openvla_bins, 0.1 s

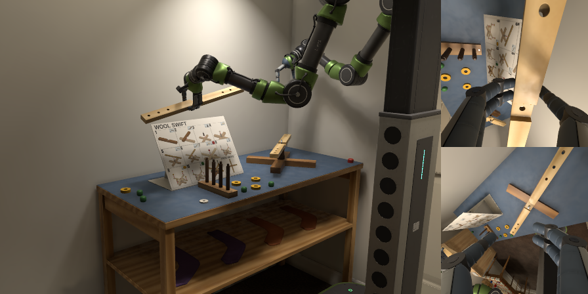R 334 -333 2140, -29 95 -8, 91 31 29, 60, tips 0 -39 145, 12 38 147, -12 38 147. L -122 -170 1710, -12 73 67, -63 -57 52, 34, tips 0 45 146, 12 -5 143, -12 -6 144. Base. Camera 1351, 0 -98 -21

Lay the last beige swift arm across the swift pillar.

125 130 118 120 120 135 121 128 128 128 128 128 128 128 128 128 139 126 135 138 138 133 38 128 128 128 128 128 128 128 128 128 128 128 128
